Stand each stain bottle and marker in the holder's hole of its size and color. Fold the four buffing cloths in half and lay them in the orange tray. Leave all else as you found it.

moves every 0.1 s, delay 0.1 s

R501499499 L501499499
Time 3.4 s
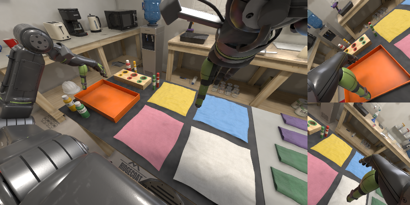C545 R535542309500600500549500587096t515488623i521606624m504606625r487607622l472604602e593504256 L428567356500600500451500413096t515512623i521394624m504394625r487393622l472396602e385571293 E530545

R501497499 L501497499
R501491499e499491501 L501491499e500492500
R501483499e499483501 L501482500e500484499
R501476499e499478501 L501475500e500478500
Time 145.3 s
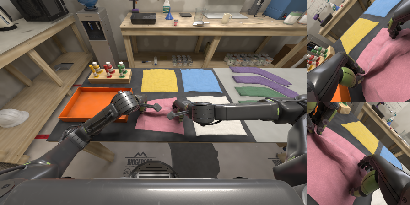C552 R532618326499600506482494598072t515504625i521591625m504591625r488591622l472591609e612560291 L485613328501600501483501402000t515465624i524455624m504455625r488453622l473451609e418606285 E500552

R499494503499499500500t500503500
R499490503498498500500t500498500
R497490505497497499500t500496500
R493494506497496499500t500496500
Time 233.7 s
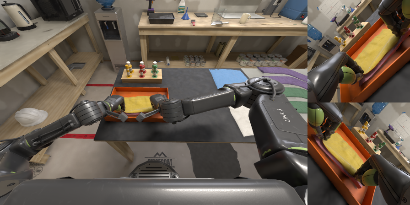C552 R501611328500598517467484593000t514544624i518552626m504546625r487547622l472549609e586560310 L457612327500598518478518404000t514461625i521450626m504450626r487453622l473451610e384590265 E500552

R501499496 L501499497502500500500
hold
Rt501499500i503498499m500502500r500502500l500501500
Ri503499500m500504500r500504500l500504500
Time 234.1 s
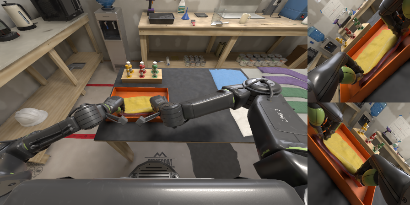C552 R501611327500598520467481592000t514544624i519552626m504546625r487547622l472549609e585561310 L457613327500598522478521405000t514461625i521450626m504450626r487453622l473451610e383589264 E500552

hold
Rt501503500i500497499
Lm500506497
Rt501500500i499500500m500503500r500503500l500503500 Lt503482493i499509496m500502498r500497500l499497500
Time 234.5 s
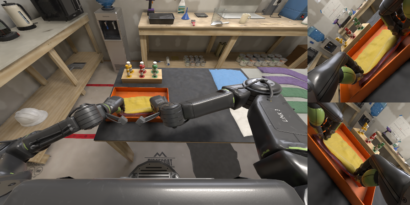C552 R501611327500598520467481592000t515542625i522552626m504550625r487551622l472553609e585561310 L457612326500598521478521405000t514461625i521450626m504450626r487453622l473451610e383589264 E500552

Rt500492500i500507500m500510501r500509500l499507500 Lt502497497i500497499m500493499r500492500l499491500
R501498500t500486500i500511500m500514500r500511500l500514500 L500498499t501510499i500491499m500487500r499482500l499485500
R501497500499500500500t500486500i500515500m500513500r500513500l500511500 L500497500499500500500t501514500i501483501m500486500r500486500l500486500
R501497500i500510499r500509500l500508500 L501496500t501514500i500485500m500489500
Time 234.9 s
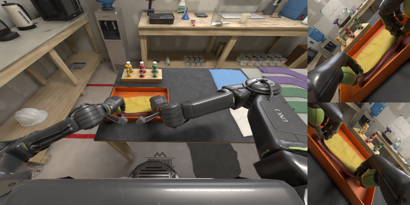C552 R501611327500598520467481592007t515536625i521557626m504559626r487558622l472560609e585561310 L457612326500598521478521405001t514461624i521446625m504443625r487445622l472443610e382589264 E500552

R501496500499500500500l500505500 L501496500498500500500t500507500i500492500m500495500r501495500l501493500
R501496500498500500500 Lt500502500
L501497499499500500500r500497500
R500498499 L501497499t500499500
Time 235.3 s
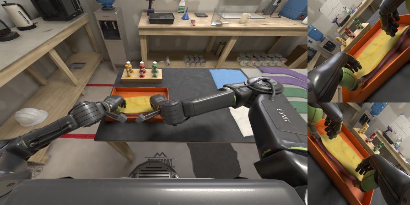C552 R502610327500598517467483593024t515527625i521567625m504566626r487567622l472569609e586560310 L457611327500598519478519404026t515474624i521433625m504433625r488434622l473431610e383588265 E500552

Lt500499500
hold
hold
R501496499499500500500 L501496500499500500500
R501492500 L501492500498500500500
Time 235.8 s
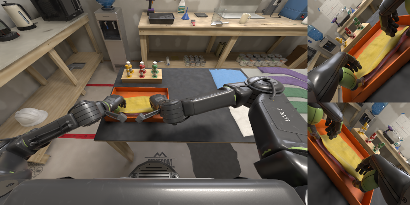C552 R501610327500599517467484593025t515527625i521567625m504566626r487567622l472570609e585560310 L457611327501598519478518404025t515473624i521433625m504433625r487433622l473430610e383588266 E500552

R501487500498500500500 L501486500497500500500
R501483500497500500500 L501482500497500500500
R501479503497501500500 L501477503496500501500
R502475506497501500500 L500474507495500501500
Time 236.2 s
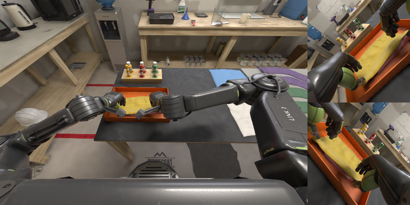C552 R501605327500599514467487593025t515527625i521567625m504566626r487567622l472570609e586556310 L457606327501599515478515404025t515473624i521433625m504433625r487433622l473430610e384587270 E500552

R502474508496502500500 L501472510495500500500
R502474510495502500500 L501473512495500500500
R502474512495503501500 L501473513496500500500
R502476512496503501500 L501475513496500500500
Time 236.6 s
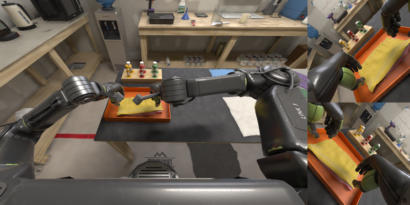C552 R502594331500600508469493595025t515527625i521567625m504566626r487567622l472570609e586549311 L457595331500600507478507403025t515473624i521433625m504433625r487433622l473430610e387583279 E500552

R502479510497502500500 L501478511497500500500
R502482508498502500500 L501482509497500500500
R502488505498501500500 L501487506
R501492503499501500500 L501491504
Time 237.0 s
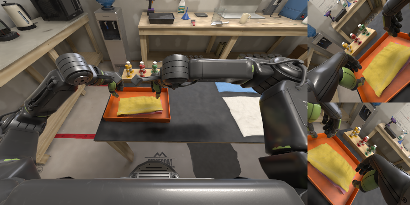C552 R502586335500600502473498596025t515527625i521567625m504566626r487567622l472570609e586544310 L457586336500600502478502403025t515473624i521433625m504433625r487433622l473430610e391578287 E500552

R501496501
L500498500
hold
R500499499
hold
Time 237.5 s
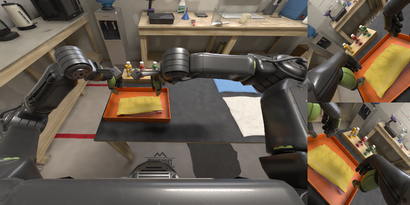C552 R503584337500600501474499596025t515527625i521567625m504566626r487567622l472570609e586543310 L457584337500600501478501403025t515473624i521433625m504433625r487433622l473430610e392577288 E500552

B500496500
R501499499 B500489500
B500480500
B500472500
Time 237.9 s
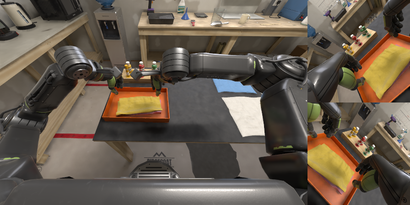C552 R503583337500600501474499596025t515527625i521567625m504566626r487567622l472570609e586543310 L458584337501600501478502403025t515473624i521433625m504433625r487433622l473430610e393577288 E500552

B499465500
B499459500
B499452500
B499446500
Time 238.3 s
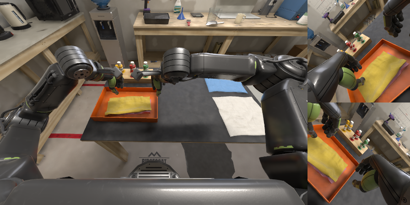C552 R503584337500600501474499596025t515527625i521567625m504566626r487567622l472570609e585543310 L458584337500600501478502403025t515473624i521433625m504433625r487433622l473430610e390577289 E500552

L502499499 B499442499
B499437499
B499435500
B499432500
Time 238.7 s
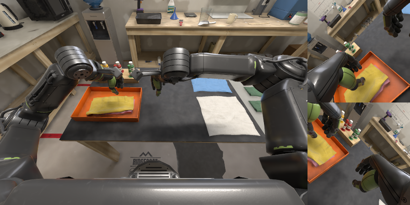C552 R503584337500600501474499596025t515527625i521567625m504566626r487567622l472570609e583543310 L458584337500600501478501403025t515473624i521433625m504433625r487433622l473430610e389577289 E500552

B499431500
B499429499
B499430500
B499432500
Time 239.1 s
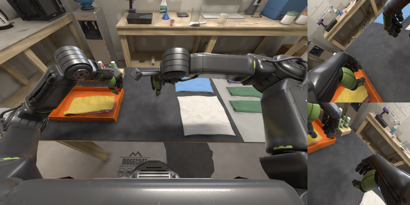C552 R503584337500600501474499596025t515527625i521567625m504566626r487567622l472570609e582543310 L458584337501600501478502403025t515473624i521433625m504433625r487433622l473430610e388577288 E500552

B499436500
B499438499
B499442499
B499446500
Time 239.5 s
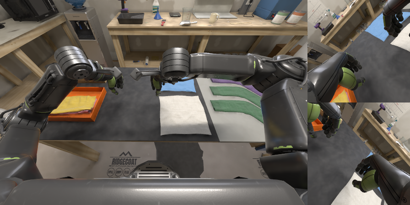C552 R502584337500600501474499596025t515527625i521567625m504566626r487567622l472570609e582543310 L457584337500600501478501403025t515473624i521433625m504433625r487433622l473430610e389577288 E500552

B499452500
B500460500
B500467500
L497499499499500500500 B500474500
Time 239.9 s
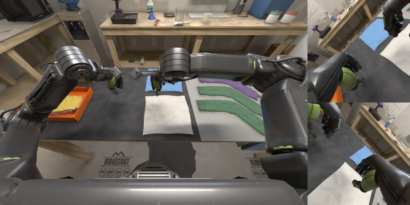C552 R502583337499600501474499596025t515527625i521567625m504566626r487567622l472570609e583543310 L457584337500600501478501403025t515473624i521433625m504433625r487433622l473430610e389577289 E500552

B499482500
L499499499 B499490500
hold
hold
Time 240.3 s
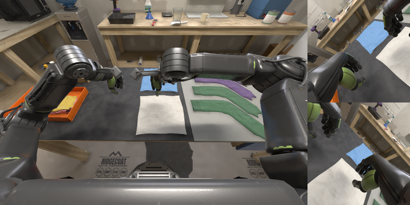C552 R502584337499600501474499596025t515527625i521567625m504566626r487567622l472570609e585543310 L457584337500600500478500403025t515473624i521433625m504433625r487433622l473430610e391577289 E500552

hold
hold
hold
hold
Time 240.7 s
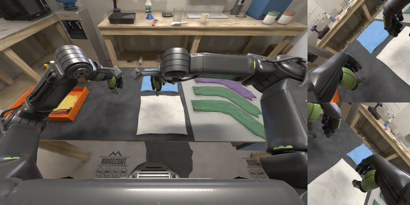C552 R503584337500600501474499596025t515527625i521567625m504566626r487567622l472570609e586543310 L457584337500600500478500403025t515473624i521433625m504433625r487433622l473430610e393577289 E500552

hold
hold
R502500499t500498500i500502501m500503500r500502500l500502500 L502500499t500504500i500496500m500496500r500496500l500496500
R505502498t500486500i500514501m500515500r500512500l501514500 L505501498t500516500i500484500m500484500r500484500l500484500
R509504497t500474500i500525500m500524500r500521501l501521499 L508503497t500527500i500473500m500478501r500475500l499479499
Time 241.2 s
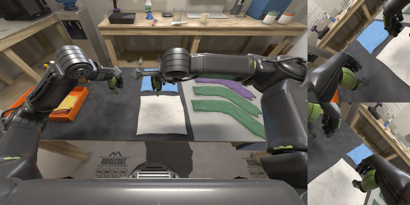C552 R503584337500600501474499596027t515526625i521568626m504568626r487568622l472571609e586543310 L458584337500600501478501403029t515475624i521431625m504431625r487430622l473428610e393577289 E500552

R512505497500501500500t500465499i500534499m500531500r500533500l499525496 L511505496t501532499i500467499m500471501r500470501l499476495
R514507497t500473498i500526498m500526500r500526500l500518494 L515508496t500525499m500474500r500476500l501484494
R517508497500501500500m500517499r500518499l500512495 L517509495r500486499l500487494
R518509496500501500500l500507496 L518509495t500506499r500494499l500493496
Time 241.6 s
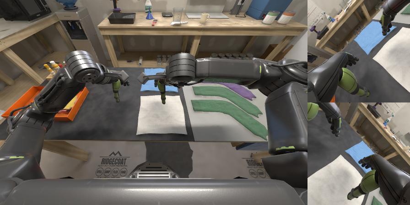C552 R509587336500600501475499597096t515489624i521605625m503604626r487604622l472599605e592546307 L464588336500600500478500403096t515510623i521395624m504395626r487395622l473402606e396579291 E500552

R519509495500502500500r500503499 L518509495m500498499l499494497
R518509495 L518509495
R518509496500501500500 L518509495
R518509496500501500500 L517510495l500498499
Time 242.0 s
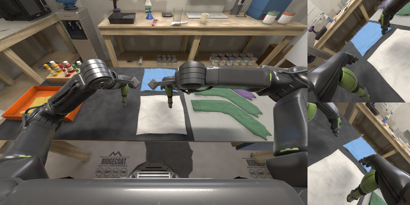C552 R517592334500600501477499597096t515488623i521605624m503607625r487607621l472602604e599548303 L471592334500600500478500403096t515512623i521395624m504394625r487393622l472396603e402582294 E500552

R518510496500501500500 L517510495501500500500
R517510496500501500500 L517510495
R517510496500501500500 L517510495
R516511497500502500500 L516511495
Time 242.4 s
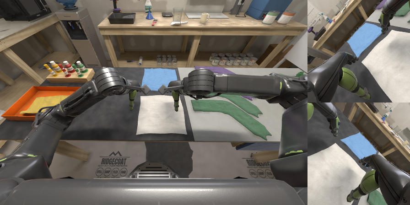C552 R524596333500600501478499598096t515488623i521605624m503607625r487607621l472602604e605550299 L478596333500600501478501403096t515512623i521395624m504394625r487393622l472396602e406585295 E500552

R515512497 L515512496
R514513496 L514514496
R513514497500501500500 L512515496
R509516498 L509517497
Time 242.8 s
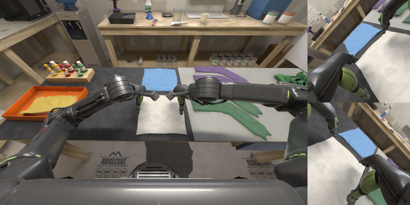C552 R530602332500600501480499598096t515488623i521606624m503607625r487607621l472602604e611553294 L484602331500600501478501403096t515512623i521395624m504394625r487393622l472395602e411588296 E500552

R506518498 L506518497
R503519498 L503519498
R501519499 L501519499
R500517499 L499516499
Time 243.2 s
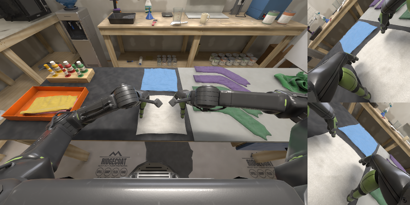C552 R533610332500600501480499598096t515488623i521606624m503607625r487607621l472602604e613557291 L487610331500600501478501403096t515512623i521395624m504394625r487393622l472395602e412593294 E500552

R499513499 L499513499
R499508499 L499509499
R499505499 L499505499
L499502500
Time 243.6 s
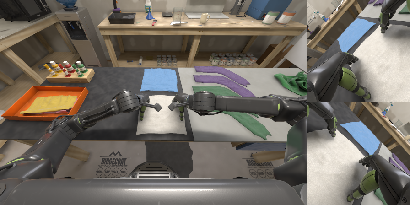C552 R533615332500600501480499598096t515488623i521606624m503607625r487607621l472602604e613561290 L487616330500600501478501403096t515512623i521395624m504394625r487393622l472395602e411595291 E500552

R500500499
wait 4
R499499499
R498499499 L499499498
hold
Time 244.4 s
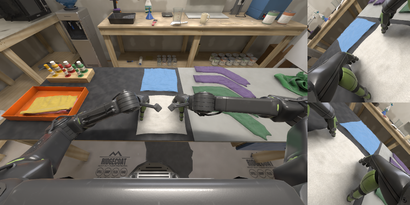C552 R533616331500600501480499598096t515488623i521606624m503607625r487607621l472602604e613561290 L487616331500600501478501403096t515512623i521395624m504394625r487393622l472395602e411596291 E500552

L499499499
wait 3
R500500500 L500500499
R500501500 L500501499
R500502500 L500502499
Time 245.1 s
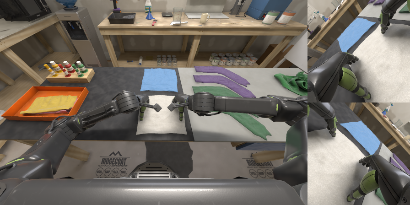C552 R532616332500600501480499598096t515488623i521606624m503607625r487607621l472602604e612561290 L487616331500600501478501402096t515512623i521395624m504394625r487393622l472395602e410596291 E500552

R500502499 L499502500
R500502499 L499502500
R500502499 L500502499
R500501500
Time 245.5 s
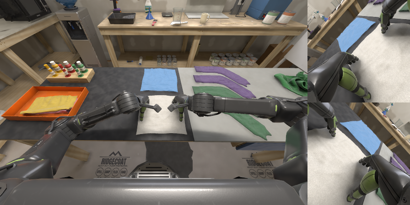C552 R533618332500600501480499598096t515488623i521606624m503607625r487607621l472602604e613562290 L487618331500600501478501403096t515512623i521395624m504394625r487393622l472395602e410596290 E500552

hold
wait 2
L499499499
R499500499 L499500499
hold
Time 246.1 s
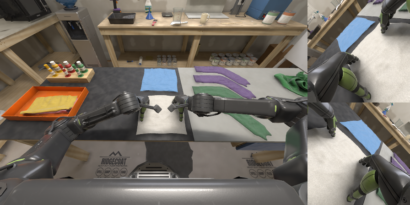C552 R533618332500600501480499598096t515488623i521606624m503607625r487607621l472602604e613562290 L487618331500600501478501403096t515512623i521395624m504394625r487393622l472395602e410596290 E500552

R500500499
R500500499 L500500500
hold
hold
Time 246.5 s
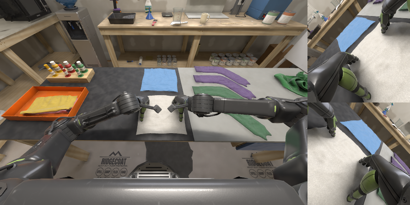C552 R533619332500600501480499598096t515488623i521606624m503607625r487607621l472602604e613562290 L487619331500600501478501402096t515513623i521395624m504394625r487393622l472395602e410596290 E500552

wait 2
L499500499m501500500
R499500499
hold
R500500499
Rm501500500 L500500499
Lt499499500
Rm501499500
Rt500505501i500495501m501493500r500494500l500494503 Lt499494501i500505501m500506500r500506500l500504502
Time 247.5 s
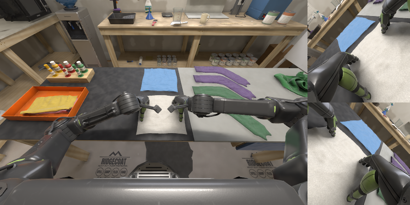C552 R533619332500600501480499598096t515488623i521606624m504607625r487607621l472602604e613563290 L487619331500600501478501402096t515513623i521395624m504394625r487393622l472395602e410597290 E500552

Rt500511501i500488501m500487500r500487500l500489505 Lt500483501i500512501m500513500r500512500l500509505
Rt500514501i500486500m500487500r500488500l500489505 Lt500483501i500514500
Rt500515501i500489500m500487501r500488500l500488502 Lt500485501i500511500m500513501r500511500l500506503
Rt500513501i500488500m500487501r500488500l500495501 Lt500498501i500512500m500513501r500511500l501509503
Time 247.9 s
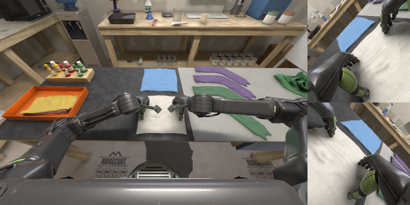C552 R533619332500600501480499598085t515496624i521594625m504598625r487595621l472591609e613562290 L487619331500600501478501403083t515502624i521406625m504402625r487404622l472403606e410596290 E500552

Rt500513500i500494500m500487500r500488500l500496500 Li500506500m500512500r500511500l501510502
Ri500495500m500488500r500495500l500498500 Li500505500m500512500r500509500l500509502
Rt501501500i500499500m499500500r500497500l500498500 Lt500499500i501500500m500499500r500504500
Rt501506500i500495500m500501500r500497500l500497500 Lt501493500i500503500m500496500r500503500l500503500
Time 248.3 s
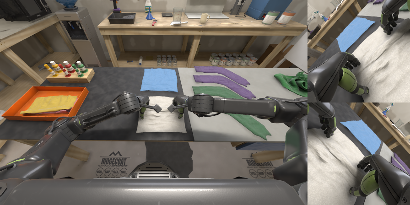C552 R533619332500600501480499598063t514507624i521584625m504586625r487583621l472584610e613562290 L487618331500600501478501403069t515500625i521416625m504416625r487416622l473414609e410596290 E500552

Rt501508500i500494500m500499500r500496500 Lt501491500i500504500m500497500
hold
Rt501508500i500496500m500497500r500497500l500498500 Lt501491500i500503500m500501500r500502500l500501500
Rt501508500i500496500m500496500r500497500l500497500 Li500503500m500502500r500502500l500502500
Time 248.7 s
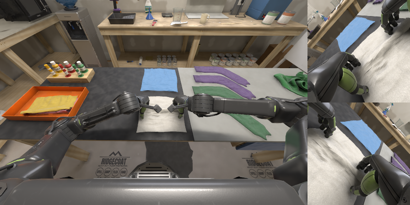C552 R533619332500600501480499598058t515510624i521578625m504586625r487579621l472581610e613562291 L487618331500600501478501403066t515497625i521420625m504413625r487419622l473417609e410596291 E500552

Rr500497500l500497500 Lt501491500i500503500m500503500r500503500l500503500
Rt501508500i500497500m500496500r500497500l500497500 Li500503500l500503500
Rt501508500i500497500m500496500r500497500l500497500 Lt500491500i500503500m500504500r500503500l500503500
Rt501506500i500498500 Li500503500m500504500r500503500
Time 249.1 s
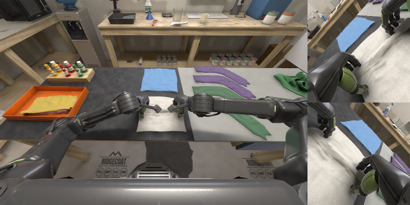C552 R533619332500600501480499598052t515512624i521574625m504583625r487576622l472578610e613562291 L487618331500600501478501403061t515494624i521423625m504415625r487422622l473420609e410596290 E500552

Rr500498500l500498500 Lt501491500m500504500l500502500
Rm500498500r500498500l500498500 Lt501491500i500503500m500504500r500503500l500502500
Rt500504500m500498500r500498500 Lt501491500l500503500
Lt501491500i500503500m500503500r500503500l500503500
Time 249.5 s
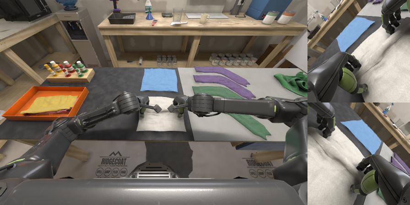C552 R533618332500600501480499598049t515513625i521573625m504581625r487573622l472575610e613562291 L487618331500600501478501403055t515492624i521426625m504418625r487425622l473423609e410596291 E500552

Rr500499500l500499500 Lm500503500l500503500
Rt500504500 Lt500493500r500502500
Lt500494500r500502500l500502500
Rt500503500 Lt500495500m500501500r500502500l500502500
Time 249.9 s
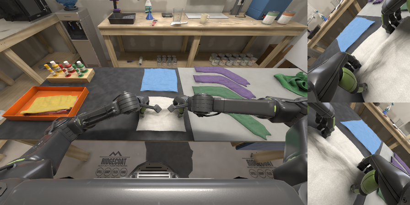C552 R533618332500600501480499598049t515513625i521572625m504581625r487572621l472574610e613562291 L487618331500600501478501403050t515490624i521427626m504422625r487428622l472426609e410596291 E500552

hold
Lr500501500
Lt500496500l500501500
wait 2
Rt501507499i500498499m500498499 Lt501492500i500502500m500502500
Rt501510499i500497500m500497500 Lt501490499i500504499
Lt501489499r500501500
Rt501509499i500498500m500498500r500499500l500499500 Lt501489499i500503499m500502499r500502500l500501500
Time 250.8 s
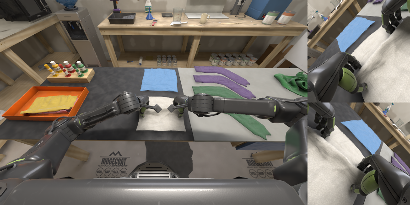C552 R533619332500600501480499598045t515515624i521570625m504578625r487571621l472574610e613562291 L487618331500600501478501403046t515488624i521431625m504424625r487430622l472429609e410596291 E500552

Rt501509499i500497499m500497499r500497500l500497500 Lt500491500i500502500m500503500r500503500l500502500
Rm500497499 Li500502500
Ri500498500m500497500 L499501501501500499500t500491499i500502500m500502500l500502500
R500500501t500506499i500498500r500498500l500498500 L499501501t501491499i500503500m500502500r500502500l500503500
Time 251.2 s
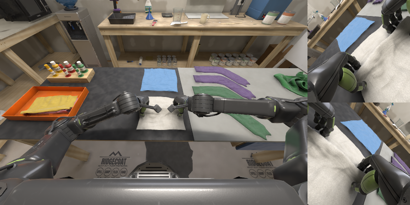C552 R533619332500600501480499598036t515520624i521567624m504575624r488569621l472571610e612562291 L487618331500600501478501403039t515484624i521434625m504427625r487433622l472430609e410596290 E500552

Lt501491499m500502500r500502500
Rt500505500i500498500m500498500r500498500l501498500 Li500503500m500503500r500502500l500503500
R499499500t500503500i500498500m500498500r500498500l501498500 Lt500492500r500502500
Rt500503500 Lt500492499i500502500r500502500l500502500
Rt500504500i500498500m500498500r500498500l500498500 L499500500t500492499i500502500m500502500r500503500l500502500
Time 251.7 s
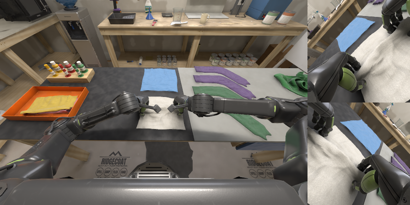C552 R533619332500600501480499598029t515525623i521565625m504573625r488566621l473569610e613562291 L487618331501600501478501403032t515480624i521437625m504430625r487435622l472434609e410596290 E500552

Ri500498500m500498500r500498500l500498500 Lt501492499i500502500m500503500l500502500
Rt500503500i500498500m500498500r500498500l500498500 L500500500t500495500i500503500r500503500l500503500
Rt500504499i500497500m500498500r500498500l500497500 Lt500496500m500503500
Rt500504499m500498500r500498500 Li500503500r500503500l501503500
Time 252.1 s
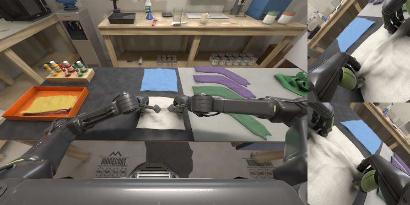C552 R533619332500600501480499598024t515528624i521563625m504570625r488564621l473566610e612562290 L487618331501600501478502403023t515473624i521439625m504432625r487438622l472436609e410596290 E500552

Ri500498500m500498500r500498500l500498500 Lt501495499i500503499m500503499r500503500l501503500
Rt500502500i500498500m500498500r500498500l500498500 Li500503500m500503500
Rr500498500 Lt500497500r500502500l500502500
Rt500502500i500498500m500498500r500498500l500498500 Lt500499500
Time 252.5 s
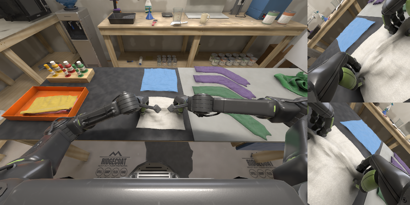C552 R533619332500600501480499598018t516531623i521561625m504568625r488562621l473564610e612562290 L487618331501600501478501403017t515471623i521442624m504436625r487442622l473440609e410596290 E500552

Ri500498500r500498500 Lr500502500l500502500
Rt500500501r500498500l500498500 Lm500501500r500502500l500502500
Rt500499501
Rt499500500m500498500r500498500l500498500 Lt500499500i500501500m500502500l500501500
Rt500507498i500495499m500496500 Lt500492498i500504499m500503499r500501500
R500499499t501514495i499492497m500495499 Lt501485496i500508497m500505498l500501500
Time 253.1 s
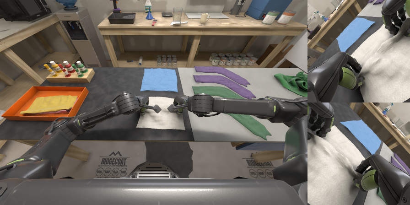C552 R533619332500600501480499598015t516533624i521559625m504566625r488558621l472560610e612562290 L487618331501600501478502403015t515471624i521443625m504437625r488445622l473443609e410596290 E500552

Rt502515495i499491497m500495499r500499500l500499500 L499499500t502482495i499509497m500506498r500501500
Rt501511496i500493498m500496499r500498500l500498500 L500498501499500500500r500501500l500501500
Ri500493498 L500498501i499507498r500502500l500502500
R500498499t501510497m500498500r500498500l500498500 L500498501t502490496i500509497m500502500r500503500l500502500
